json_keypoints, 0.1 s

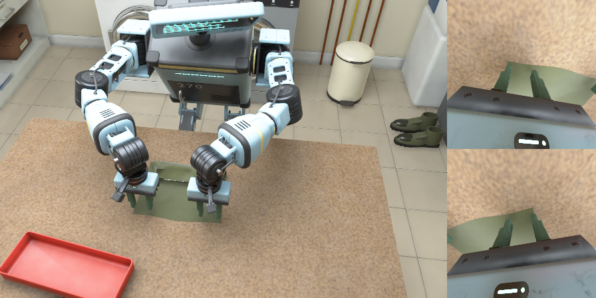R 655 -97 38, 0 0 -100, -4 -100 0, 40. L 660 104 37, 0 0 -100, -2 -100 0, 40. Base. Camera 1358 225 995, -70 -8 -70, -12 99 1
{"right": {"points": [655.3, -96.6, 157.6, 656.0, -67.1, 37.5, 653.8, -126.9, 37.7]}, "left": {"points": [660.2, 104.3, 157.1, 659.3, 73.8, 37.2, 660.7, 133.8, 37.0]}, "base": [0.0, 0.0, 0.000]}

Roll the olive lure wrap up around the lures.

{"right": {"points": [658.7, -91.1, 142.6, 659.4, -61.7, 22.5, 657.2, -121.4, 22.7]}, "left": {"points": [660.6, 110.4, 142.1, 659.6, 79.9, 22.2, 660.9, 139.9, 22.0]}}
